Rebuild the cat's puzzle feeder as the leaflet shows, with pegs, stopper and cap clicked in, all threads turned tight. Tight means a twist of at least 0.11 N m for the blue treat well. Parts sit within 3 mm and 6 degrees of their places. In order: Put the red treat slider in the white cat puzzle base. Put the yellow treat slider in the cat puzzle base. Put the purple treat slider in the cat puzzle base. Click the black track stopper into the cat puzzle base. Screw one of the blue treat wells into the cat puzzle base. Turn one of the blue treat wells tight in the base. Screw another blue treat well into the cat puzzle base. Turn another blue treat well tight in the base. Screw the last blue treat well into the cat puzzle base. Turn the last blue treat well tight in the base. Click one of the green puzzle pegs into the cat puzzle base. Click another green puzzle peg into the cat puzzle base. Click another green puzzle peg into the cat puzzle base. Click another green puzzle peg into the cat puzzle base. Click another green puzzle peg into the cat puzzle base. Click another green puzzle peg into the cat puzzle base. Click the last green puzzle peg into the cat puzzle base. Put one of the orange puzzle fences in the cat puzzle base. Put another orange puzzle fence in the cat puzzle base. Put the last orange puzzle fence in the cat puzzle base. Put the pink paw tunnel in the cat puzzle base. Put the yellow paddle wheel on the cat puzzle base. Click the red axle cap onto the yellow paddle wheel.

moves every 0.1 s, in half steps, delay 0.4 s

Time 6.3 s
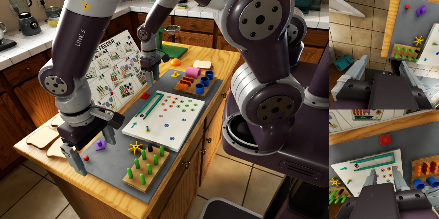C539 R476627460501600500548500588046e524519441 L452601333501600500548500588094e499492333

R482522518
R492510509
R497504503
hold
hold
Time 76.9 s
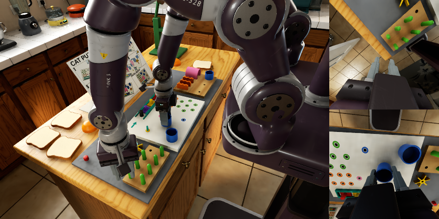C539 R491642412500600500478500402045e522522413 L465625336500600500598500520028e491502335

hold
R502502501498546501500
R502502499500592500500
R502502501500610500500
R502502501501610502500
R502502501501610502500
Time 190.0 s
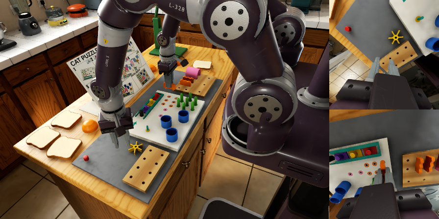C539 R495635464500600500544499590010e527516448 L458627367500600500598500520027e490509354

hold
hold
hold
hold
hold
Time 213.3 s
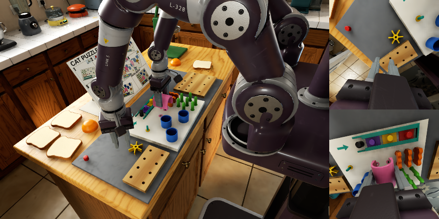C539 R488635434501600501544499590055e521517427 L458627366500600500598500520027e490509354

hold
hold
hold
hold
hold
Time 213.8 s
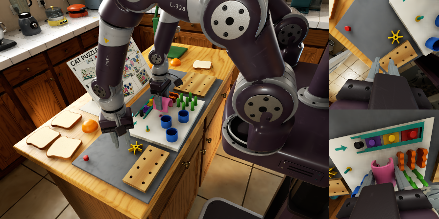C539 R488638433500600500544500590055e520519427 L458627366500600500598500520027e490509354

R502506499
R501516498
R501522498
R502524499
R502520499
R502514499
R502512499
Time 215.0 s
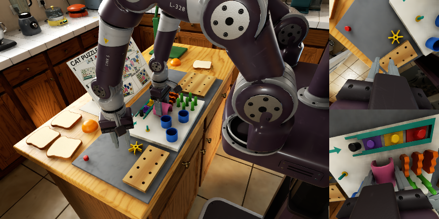C539 R487645433500600500544500590055e518525427 L458627367500600500598500520027e490509354

hold
hold
R502498499
R502490499 L506502505501498502507
R502476499 L507510517501492502500
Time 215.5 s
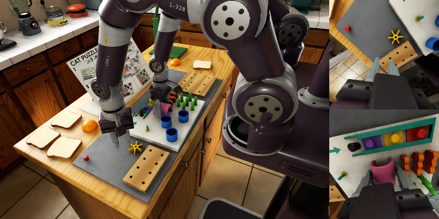C539 R487646433500600500544500590067e518526428 L458627366500600500598500520027e490509354

R505454503 L511522534500484500520
R511428507 L517536555500476500500
R530426524 L520548565500472500515
R560446551 L519558563502472499500
R579470568 L517554547502478501500
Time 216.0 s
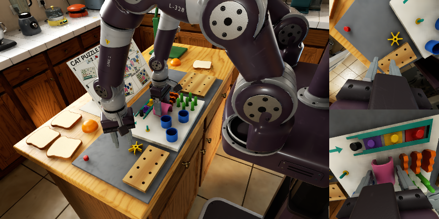C539 R487642433500600501544499590067e518524427 L459629369500600500597500524048e490510355

R587480574 L510538524
R589486573 L504522507502496501500
R589486571 L504512499
R586486570 L502504499
R581488567 L502500499500500500500
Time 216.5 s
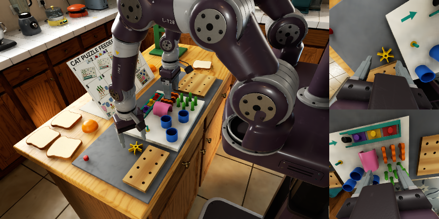C539 R500629444499600500543500590067e528510433 L463643383500600499589500545069e488521367

R567490555499502498500
R547492538 L500498500
R527496521
R512498507502500499500
hold
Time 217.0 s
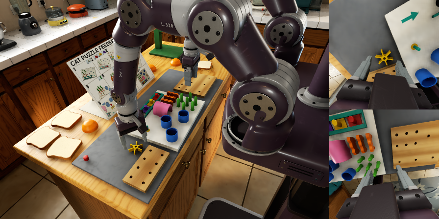C539 R523626462499600500544500590067e541503447 L463645383500600500589500546069e488524368

hold
hold
L504508499
L504518499
L501530498
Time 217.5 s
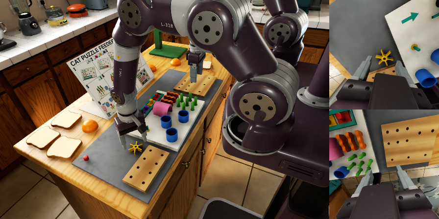C539 R528625466500600500544500590067e546502451 L463645383500600500589500546069e488524368

L501534498
L501526498
L502514499501500502460
R502498499 L502504499501500502460
L502500499500500500460
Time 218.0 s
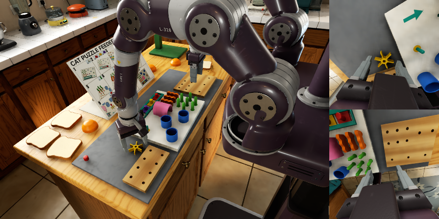C539 R528625466500600500544500590067e546502451 L463650383500600500589500546069e486528369

L501498498500500500490
L501496498500500500490
L502486499500500500490
L502470499
L503444503500496500500
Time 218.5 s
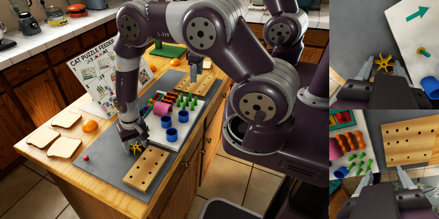C539 R528625466500600500544500590067e546502451 L463653383500600500589500546057e485531369

L507426510500488500500
L522434539499466498500
L536456569501440498500
L540478582501430498500
L537494579502432499500
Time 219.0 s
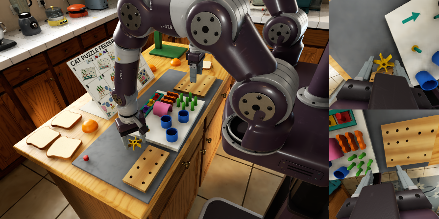C539 R528625466500600500544500590067e546502451 L463645384499600500588501548057e487525368

L528504556502450499500
L518510530502472499500
L508506512502488499500
hold
hold
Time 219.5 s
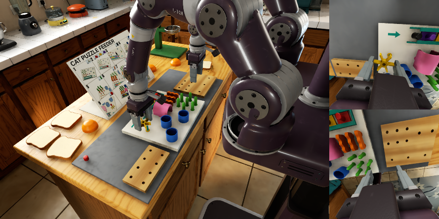C539 R528625467500600500544500590067e546502451 L472637401499600499552501586057e497519376

hold
hold
hold
hold
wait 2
L501508498
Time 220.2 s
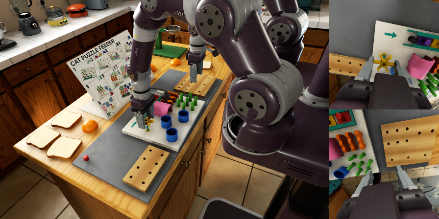C539 R528625466500600500544500590067e546502451 L473638404500600500544500590057e498520379

L503516497500498500500
L504520499
L502518499
L501514498
L501510498
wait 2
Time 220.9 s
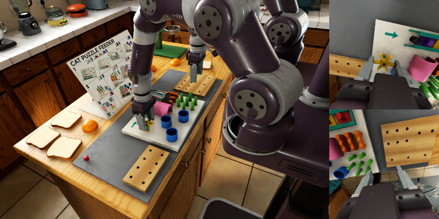C539 R528625466500600500544500590067e546502451 L474641404500600500543500590057e497523380

L501500498
hold
hold
L501506498
L501514498
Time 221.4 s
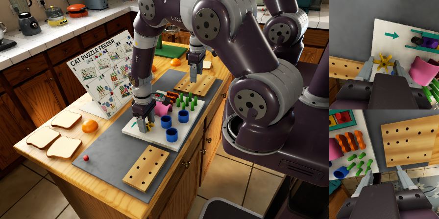C539 R528625466500600500544500590067e546502451 L474644404500600500543500590057e497525381

L501518498
L501516498500500500513
L501510498
hold
hold
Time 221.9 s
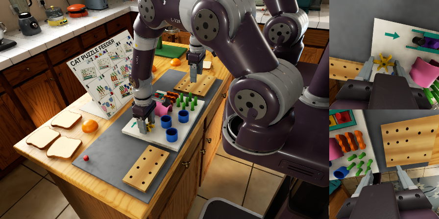C539 R528625466500600500544500590067e546502451 L474646404500600500543500590057e496526381

L502496499
L502486499
L499472498
L491452492
L478438484500500500492
L450452467
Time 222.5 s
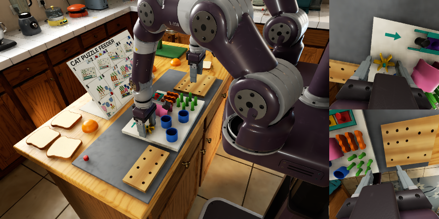C539 R528625466500600500544500590067e546502451 L474648404500600500543500590070e496528382

L425478454500500500493
L412494445
L410498444500500500494
L410500446
L412500445499500502493
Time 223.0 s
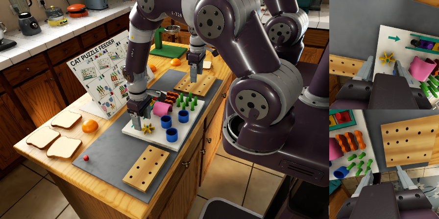C539 R528625466500600500544500590067e546502451 L468637401500600500544500590062e495520376

L412498445
L410498446499500502494
L410498446
L413502449498500501496
L428522457
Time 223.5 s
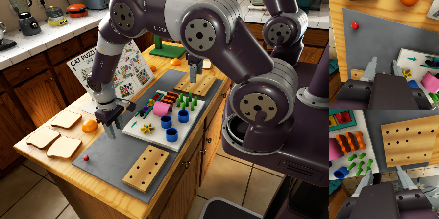C539 R528625466500600500544500590067e546502451 L444637388501600501544499590042e483525366

L451540469
L476540482
L494528494
L500514500
L501506502
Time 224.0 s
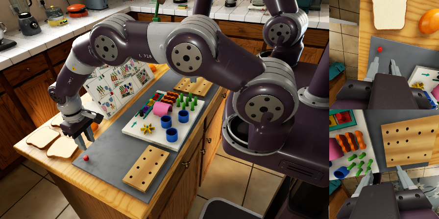C539 R528625466500600500544500590067e546502451 L421638375501600500544500590032e472538357

L502502499501500502500
hold
hold
hold
hold
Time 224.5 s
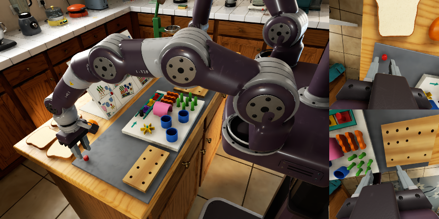C539 R528625466500600500544500590067e546502451 L417645373500600500544500590032e470546356

hold
L502498501
hold
L504496501
hold
L502498499
L502500499
L502508499
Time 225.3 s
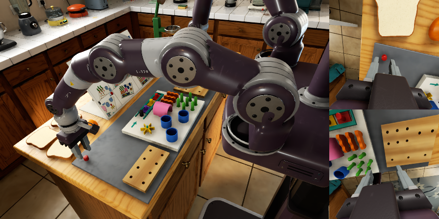C539 R528625466500600500544500590067e546502451 L417645373500600500544500590032e470546356

L504518499
L504528499
L502532499
L502526499
L504514499
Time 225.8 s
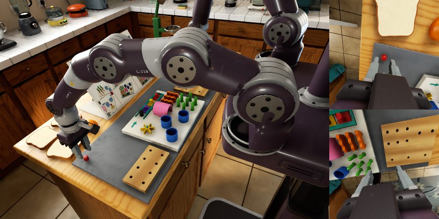C539 R528625466500600500544500590067e546502451 L417646374500600500544500590032e470546356

L502504499
hold
hold
L504498499500500500468
hold
